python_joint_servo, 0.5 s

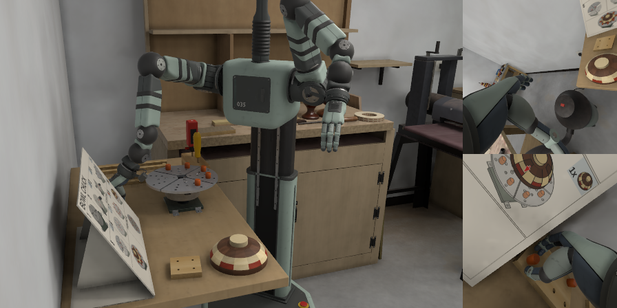R joints 110 9 8 97 33 17 36, 530 -312 38, -1 0 -100, 72 -70 0, 33, tips 13 16 104, 19 62 105, 6 62 106, -8 34 55. L joints 159 -13 -51 132 -41 -3 -12, 416 352 318, -1 1 -100, -98 -18 0, 81, tips 13 31 88, 18 -110 90, 4 -111 90, -11 -111 88. Torso joints 820. Base. Camera 1505 608 654, -85 -42 -32, -45 89 1
right.servo_j([1.923, 0.161, 0.148, 1.686, 0.579, 0.290, 0.636])
right.gripper.move(0.033)
right.move_thumb(0.013, 0.016, 0.104)
right.move_index(0.019, 0.062, 0.105)
right.move_middle(0.006, 0.062, 0.106)
right.move_ring(-0.008, 0.034, 0.055)
left.servo_j([2.769, -0.228, -0.887, 2.296, -0.720, -0.058, -0.208])
left.gripper.move(0.081)
left.move_thumb(0.013, 0.031, 0.088)
left.move_index(0.018, -0.110, 0.090)
left.move_middle(0.004, -0.111, 0.090)
left.move_ring(-0.011, -0.111, 0.088)
torso.move(0.820)
base.move(0.000, 0.000, 0.000)

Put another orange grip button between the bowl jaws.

right.servo_j([1.909, 0.160, 0.148, 1.677, 0.577, 0.296, 0.638])
right.gripper.move(0.027)
right.move_thumb(0.013, 0.020, 0.104)
right.move_index(0.019, 0.058, 0.105)
right.move_middle(0.006, 0.056, 0.105)
left.move_index(0.018, -0.111, 0.090)
left.move_middle(0.004, -0.110, 0.091)
